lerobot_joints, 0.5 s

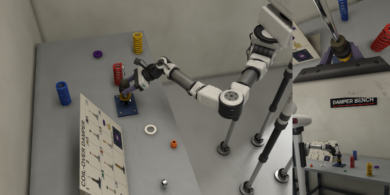R joints -44 89 97 116 147 60 -76, 848 -144 911, 80 -19 -56, -23 -97 1, 53. Torso joints 603. Base. Camera 1057 861 1937, -20 -65 -73, -95 30 0
{"j1.pos": -44.4, "j2.pos": 89.4, "j3.pos": 96.9, "j4.pos": 115.7, "j5.pos": 147.4, "j6.pos": 60.3, "j7.pos": -76.4, "grip.pos": 48, "t1.pos": 603.5, "forward.pos": 0.0, "left.pos": 0.0, "turn_left.pos": 0.0}

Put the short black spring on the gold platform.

{"j1.pos": -44.2, "j2.pos": 87.3, "j3.pos": 99.7, "j4.pos": 114.9, "j5.pos": 151.1, "j6.pos": 59.3, "j7.pos": -77.9, "grip.pos": 64, "t1.pos": 600.0, "forward.pos": 0.0, "left.pos": 0.0, "turn_left.pos": 0.0}
